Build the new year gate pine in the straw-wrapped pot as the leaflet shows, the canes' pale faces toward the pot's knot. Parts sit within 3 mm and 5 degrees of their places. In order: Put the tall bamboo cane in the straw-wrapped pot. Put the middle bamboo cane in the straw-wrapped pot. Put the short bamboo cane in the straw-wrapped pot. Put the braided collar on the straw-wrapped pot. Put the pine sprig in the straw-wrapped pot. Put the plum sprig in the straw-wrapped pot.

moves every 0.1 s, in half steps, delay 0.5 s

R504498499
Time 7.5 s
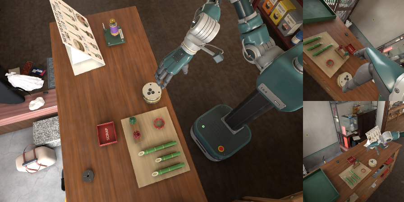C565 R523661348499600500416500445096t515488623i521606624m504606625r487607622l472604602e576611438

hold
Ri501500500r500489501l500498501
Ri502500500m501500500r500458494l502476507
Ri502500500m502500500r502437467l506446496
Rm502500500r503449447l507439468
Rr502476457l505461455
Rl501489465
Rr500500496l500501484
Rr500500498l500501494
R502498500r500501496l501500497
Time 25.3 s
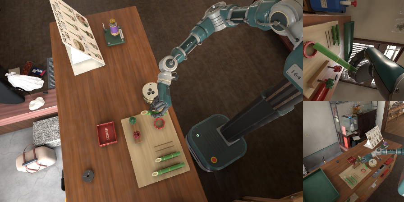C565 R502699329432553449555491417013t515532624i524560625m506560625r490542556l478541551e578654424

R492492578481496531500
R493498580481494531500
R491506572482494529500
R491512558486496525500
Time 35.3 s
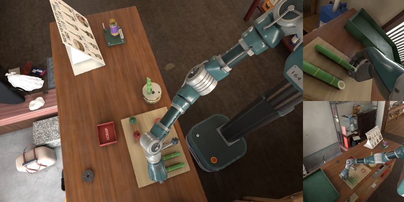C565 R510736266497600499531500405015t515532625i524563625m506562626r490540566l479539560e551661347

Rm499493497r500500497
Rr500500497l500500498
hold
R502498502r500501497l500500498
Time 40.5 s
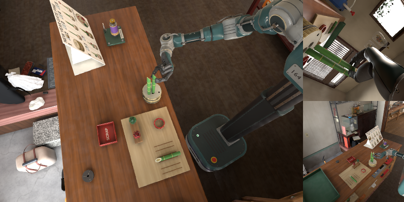C565 R505693368429497430570499429013t515533624i524561626m506561625r490543556l478541551e598665418

R502510500
R502506500
hold
R502498498
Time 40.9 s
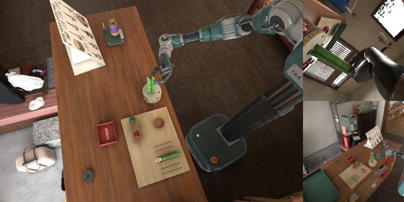C565 R504696367429499430570500429013t515533624i524561626m506561625r490543556l478541551e597665418

hold
R502500498
R502508500500498500500
R502516500500496500500
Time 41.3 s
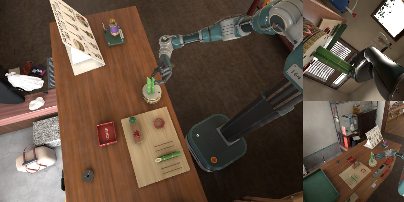C565 R504698367429499430570500429013t515533624i524561626m506561625r490543556l478541551e597666418

R500520500
R502520498
R502516498
R502512498t501511497i499494498m500495498
Rt500504499i500498499m500498499
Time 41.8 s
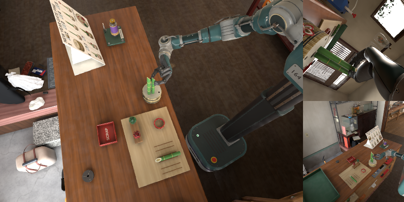C565 R504699367429499429571500429013t515533624i524561626m506561625r490543556l478541551e596666417

Rt500499500i500501500m500501500
Rt500499500i500501500
Rt500498500i500502500m500502500
Rt500498500i500502500m500503500
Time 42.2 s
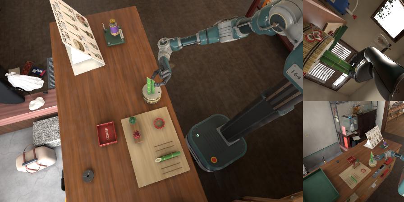C565 R504703367430499429571500430013t515533624i524561626m506561625r490543556l478541551e594667416

Rt500496500i500504500m500504500
Rt500497500i500504500r500499502l500499502
Rr500499503l500499503
Rr500498507l501498506
Rl500500504
